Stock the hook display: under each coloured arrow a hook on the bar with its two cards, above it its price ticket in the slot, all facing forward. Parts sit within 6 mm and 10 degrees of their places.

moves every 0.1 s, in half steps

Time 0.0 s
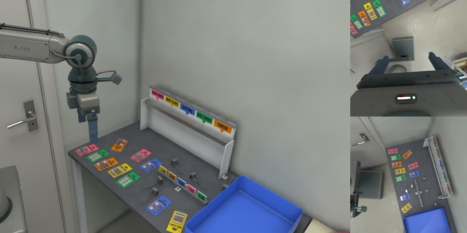C529 R447613427501600500548500412110e359556417

hold
R500496500
R500482500e500482500
R500466500e500464500
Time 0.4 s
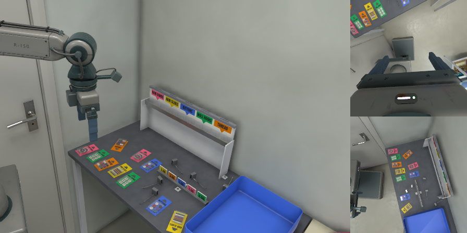C529 R446610427501600500548500412110e359555417

R500454500e500456500
R500448500e500458500
R500452500e500458500
R500456500e500458500
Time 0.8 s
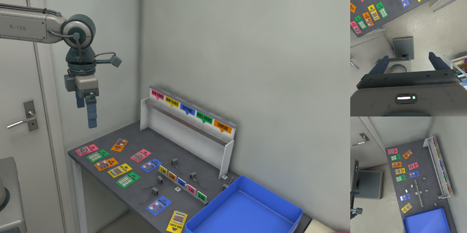C529 R446599427501600500548500412110e359545417

R500460500e500458500
R500460500e500458500
R500462500e500458500
R500470500e500458500
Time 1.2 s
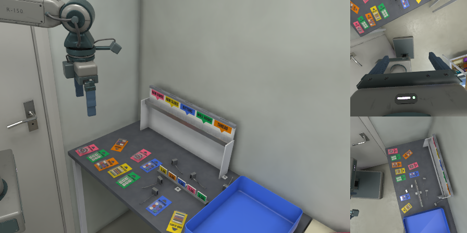C529 R446590427501600500548500412110e359536417

R500484500e500472500
hold
hold
hold
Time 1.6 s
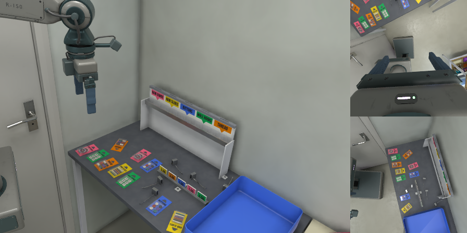C529 R446589427501600500548500412110e359533417

hold
hold
B505500500
B515500500
B529500500
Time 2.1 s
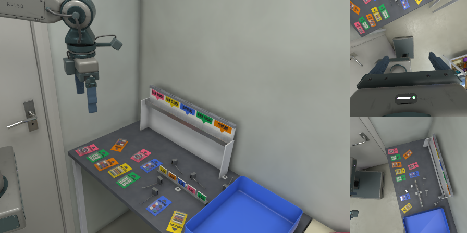C529 R448589428501600500548500412110e361533418

B541500500
B551500501
B558500501
B561500501
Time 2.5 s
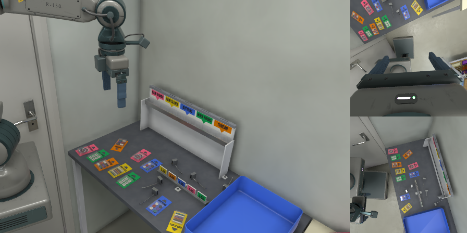C529 R467589439501600500548500412110e380533429

B561500501
B557500501
B551500501
B542500500
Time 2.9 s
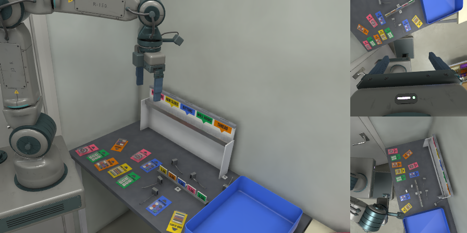C529 R489589452501600500549500413110e402533441

B530500500
B516500500
hold
hold
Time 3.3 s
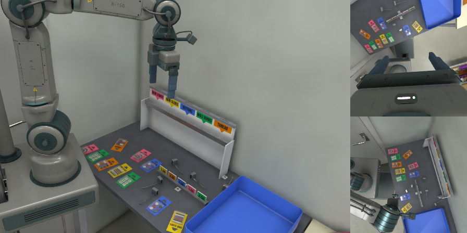C529 R497589456501600500549500413110e409533445

hold
hold
hold
hold
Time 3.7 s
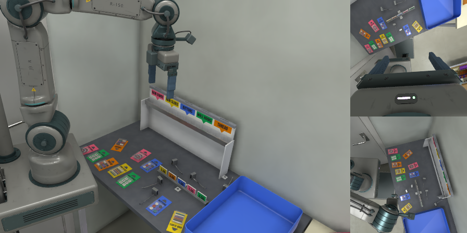C529 R496589456501600500549500413110e409533445

R503516507504490500460
R510536518512480500460
R517562532517464499460
R522584544523452498500
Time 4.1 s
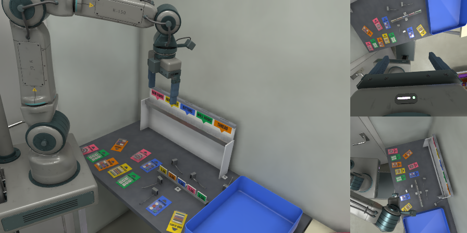C529 R498597460500600508562506422110e412533445

R525598554527446496500
R526602557526446493500
R525604558523448491460
R522602562521450490473
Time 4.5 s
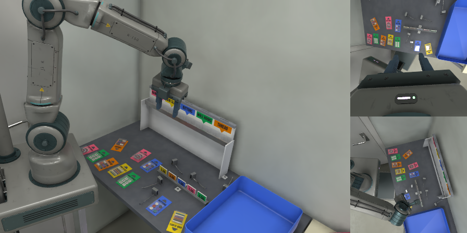C529 R504619472497597525588514455046e424534447

R523602564519454488500
R523602564516458489500
R523600564514460490500
R522600566509464489500
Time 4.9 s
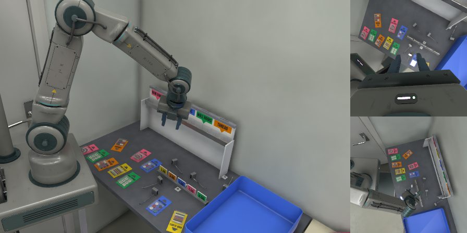C529 R509642486494593535599511488043e441538451

R520600569506468490500
R519598571505470492500
R519596571502474494500
R519594574499478494500
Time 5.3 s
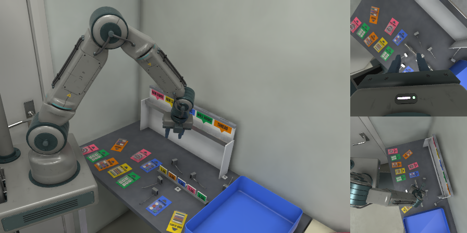C529 R513663501491593537599506511043e460548458

R518594576497480493500
R517594575496480495500
R517594575495480497500
R516596572495482497500
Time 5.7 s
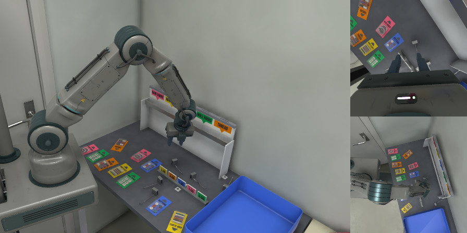C529 R517684518488594532596503526043e476563469

R514598561498480496500
R510596544502478497500
R507576523505480496500
R502548508505486496500
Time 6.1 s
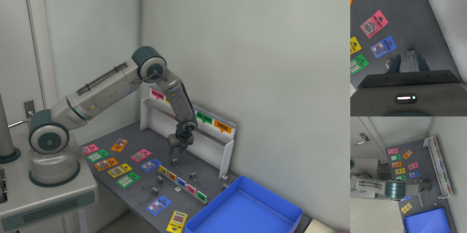C529 R519705528485594530591501541043e486579477

R499522502
hold
hold
hold
hold
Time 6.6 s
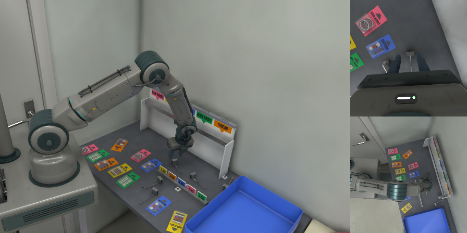C529 R519707528485594531590500543043e488582477

R503510502
R505522503
R505530503e509524513
R502530501
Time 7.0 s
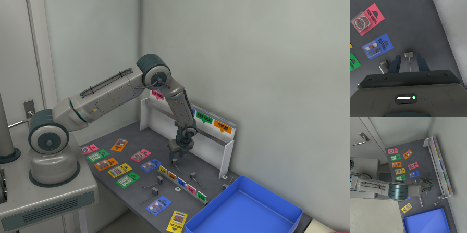C529 R520711529485594531590500543043e489585478

R500528500500498500500
R500522500
R500512500
R500504500500500500460
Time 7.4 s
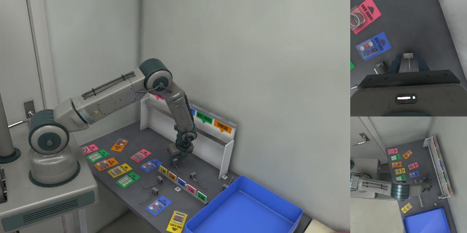C529 R520716529485594531590500544043e491589479

R501500498500500500460
R501500498500500500474
hold
R500498500
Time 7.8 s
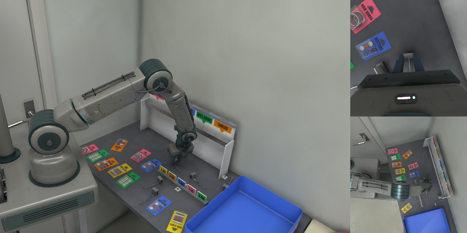C529 R520716529485594531590500544025e491589479

R500482500
R499460502499502502500
R493430507497506501500
R487408517493510503500
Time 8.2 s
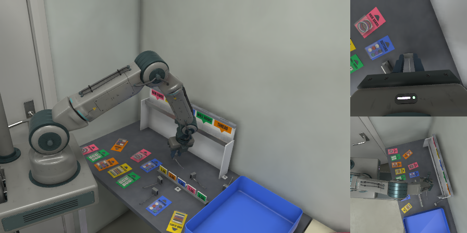C529 R519705530485594530591501541025e487582479

R477398535490518505500
R468400553486526508500
R462402564483532508500
R460404567482534505500
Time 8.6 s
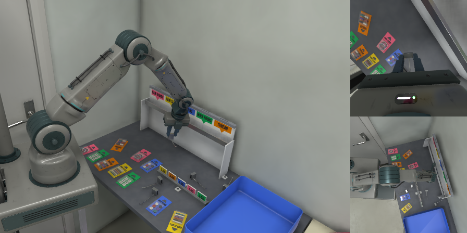C529 R512683542486596523597509521025e472568487

R458410570485536502500
R455416575488540500500
R453424581490544496500e419474546
R451434588492546495500e419484546
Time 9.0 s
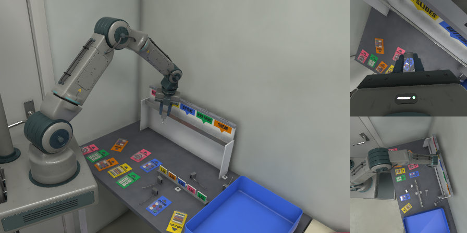C529 R501665559493598518599509489025e453560497

R448448597498548492500e422492545
R447464602503552488500
R448482604509554482500
R451500604515554481500
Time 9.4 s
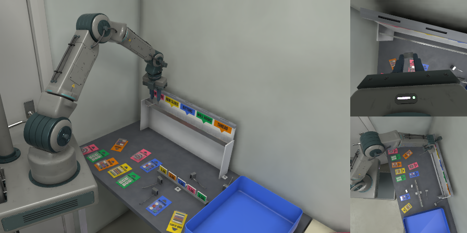C529 R489658581511597521588501452025e436560507

R464518591515546484500
R484528570515536488500
R503534547510524492500
R513532527505514496500
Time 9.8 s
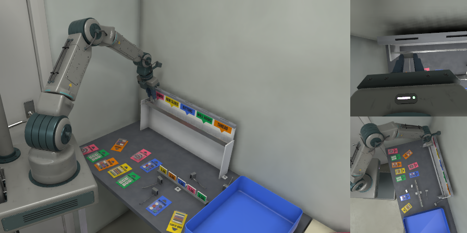C529 R486664595524594525574499433025e426567517

R510520511503506499500
hold
hold
hold
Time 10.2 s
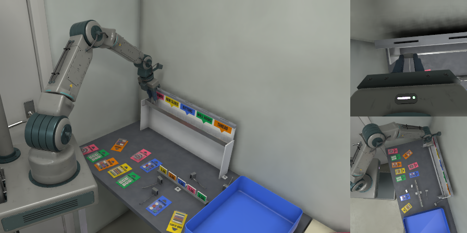C529 R487666596524594526573500432025e426570519

hold
R500504500
R500508500
R500510500
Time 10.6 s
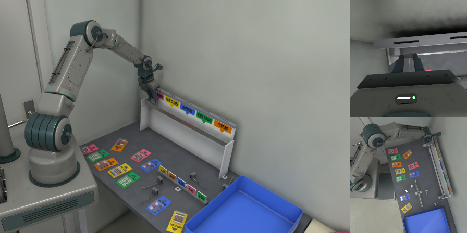C529 R487667596524594525573500432025e426570519

R498510499
R498510499
R498512499
R500512500
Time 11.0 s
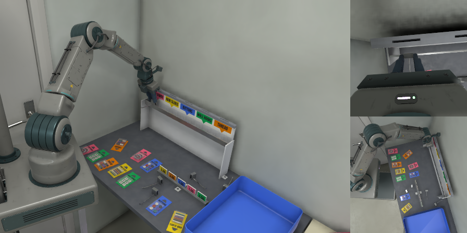C529 R486670596524594525573500432025e426571520

R500510500
R502510501
R503510499
R503510499
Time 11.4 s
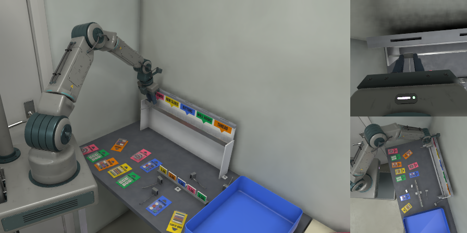C529 R487672596524594525573500432025e427572521

R502512501
R502510501
R502510501
R503510499
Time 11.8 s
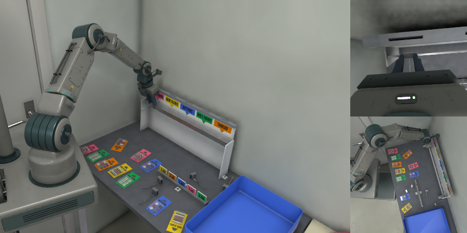C529 R486674596524594525573500432025e427573521

R503510499
hold
hold
R500500500
hold
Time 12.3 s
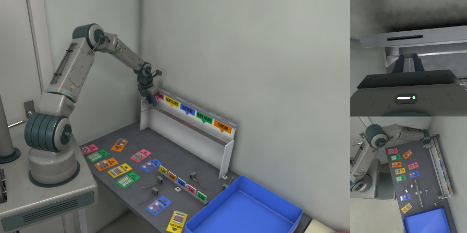C529 R487675596524594526573500432025e427573522

hold
hold
R500500500500500500517
hold
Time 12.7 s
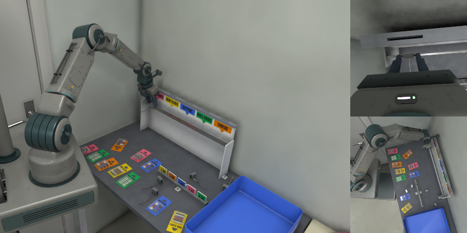C529 R487675596524594526573500432042e427573522

hold
hold
R499496497
R495482492499500502500
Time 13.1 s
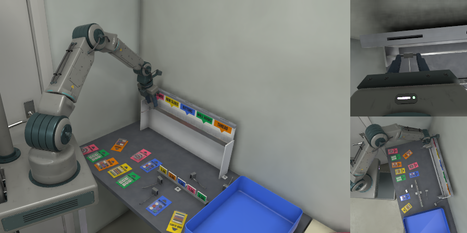C529 R486674595524594525573500432042e427573521

R496474481498496503500
R507476462495488504500
R526488441490480508500
R545500422488468511500
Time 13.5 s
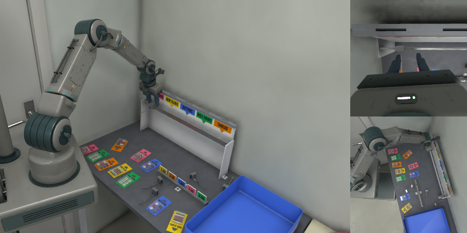C529 R490670586517596523580500441042e431567516

R558512404487460513500
R563518398487456513500
R563522398490456512500
R563524398494456513500e580506449
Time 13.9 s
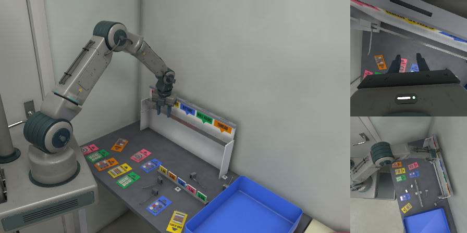C529 R504674563502598517595504470042e450565505

R563528398498456511500
R562532399502458508500
R563534400503458507500
R563538400506458506500
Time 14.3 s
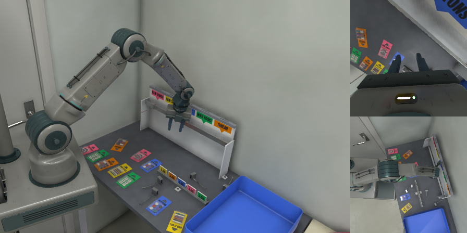C529 R518682541490598517600510502042e467568492

R562540402508458503500
R559542403512460500500
R558544404514460497500
R558548404517462496500e560538424
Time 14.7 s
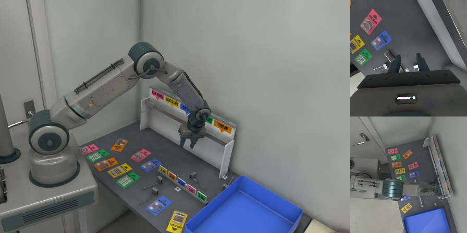C529 R532691520485596522594508532042e483575477

R556556412518462495500
R544568431515464495500
R531570451512470496500
R515558476508478498500
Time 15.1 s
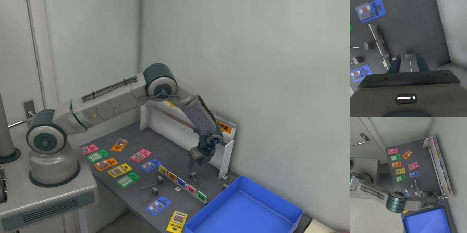C529 R541706506481594528584501555042e495587463

R505540492504486498500
R499520497
hold
hold
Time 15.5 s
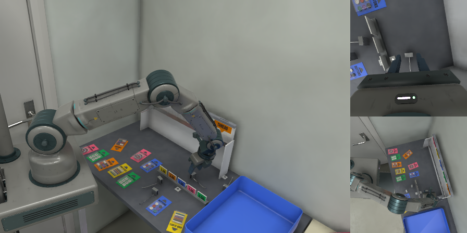C529 R541709505481594528581500558042e497592462

hold
R502512501
R502526501501500503500
R500532500
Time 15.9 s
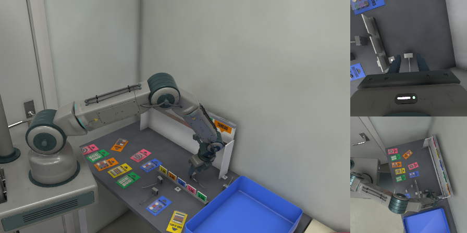C529 R541713506480594528581500558042e498594462

R500528500499498502500
R500516500
R500506500500500500460
R500502500500500500460
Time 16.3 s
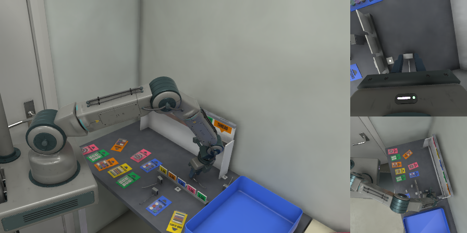C529 R541716506479594527581501559025e499598462

R498500499500500500470
hold
R500496500
R500480500
R499460502
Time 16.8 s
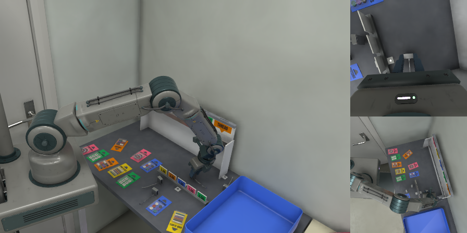C529 R541714506479594527581501559025e499596462

R495434508498504499500
R487414520497512501500
R473408542496524500500e451418533
R460410562492534497500e437414550
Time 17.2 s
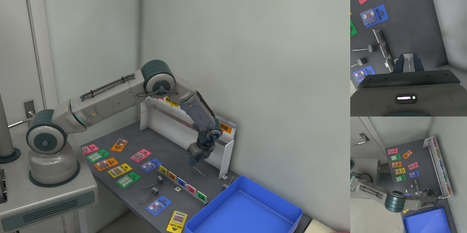C529 R538698510482595528586501550025e492582465

R455414575492540497500
R452416579492544497500
R452422583494546498500
R450426587495548497500
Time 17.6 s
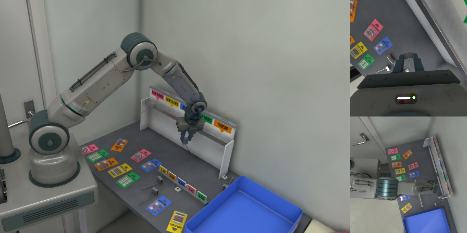C529 R527679528493596527598501520025e475566476

R449432591498552496500
R449438595499554497500
R448448600500554496500
R446458603503556495500
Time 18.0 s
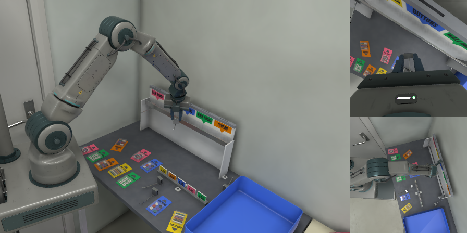C529 R516666549506596526598499480025e457557489

R448468604505558496500
R452480602507556497500
R466498590507548497500
R483514572507540497500
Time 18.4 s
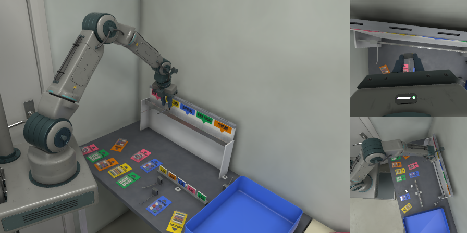C529 R505661571519595525582498443025e441559503

R501526548507528497500e478532550
R511530528506516499500e494530536
R510520511503508499500e502518515
hold
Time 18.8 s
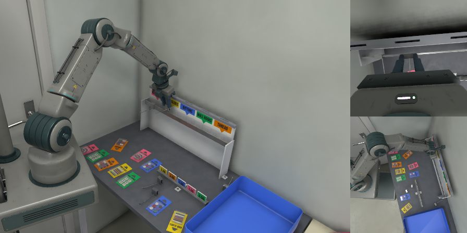C529 R506667578524594525573500432025e439565511

hold
R500498500
hold
R500504500
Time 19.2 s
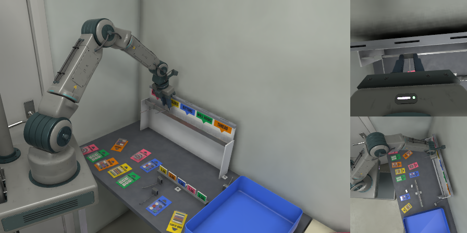C529 R506666578524594525573500431025e439565511

R499508497
R501510498
R501510498502500501500
R500510500
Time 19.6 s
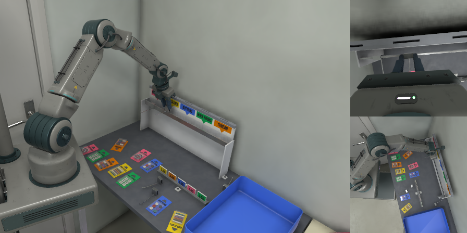C529 R506668578524594526573500431025e440566511

R500510500
R500510500
R500510500
R501510498
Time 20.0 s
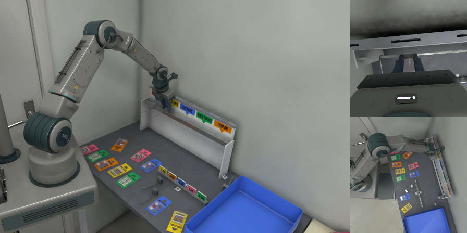C529 R506671578523594526573501432025e441566512

R500510500
R500510500
R500510500
R501510498
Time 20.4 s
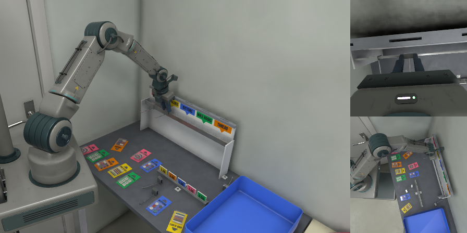C529 R506673578523594526573501432025e441568512

R501510498
R500508500
R500506500
R500504500
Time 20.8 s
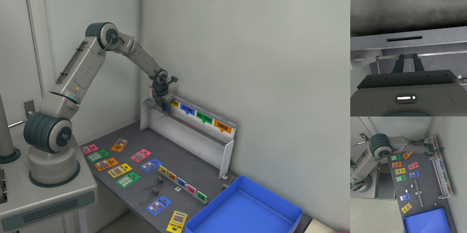C529 R506675578524594526573501432025e442568513

hold
hold
R500504500500500500517
hold
hold
